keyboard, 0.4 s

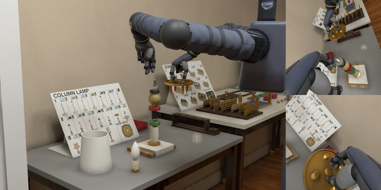R 180 262 1799, 0 100 0, -93 0 38, 19, tips 16 29 124, 24 63 126, 7 62 125, -10 43 55, -22 42 50. L 26 183 1517, 0 100 -1, -25 -1 -97, 49, tips 14 -15 124, 23 -79 126, 6 -79 126, -10 -40 66, -22 -39 60. Base. Camera 560, 0 19 98, 100 0 0

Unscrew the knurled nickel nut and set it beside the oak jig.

R> d40 f60 w63 e8 x15 thumb 1 0 0 L> d23 f21 w69 i1 e23 x1
